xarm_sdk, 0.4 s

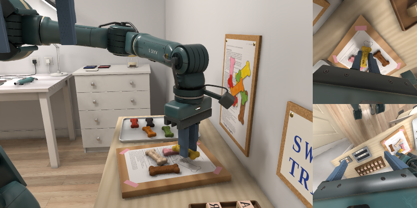R 402 -110 316, 0 0 -100, 0 100 0, 110. L 560 137 54, 1 0 -100, -57 -82 0, 19. Base. Camera 599 -361 322, -21 93 -30, 98 22 -2
right.set_servo_cartesian([402.4, -109.8, 316.2, -180.0, 0.0, 179.9])
right.set_gripper_position(850)
left.set_servo_cartesian([559.9, 136.9, 54.1, -179.7, -0.2, -34.5])
left.set_gripper_position(149)
base.move(0.0, 0.0, 0.0)

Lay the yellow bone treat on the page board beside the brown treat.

right.set_servo_cartesian([402.2, -109.4, 316.2, -180.0, 0.0, 179.9])
left.set_servo_cartesian([564.1, 127.0, 53.0, -179.8, -0.6, -32.7])
left.set_gripper_position(111)
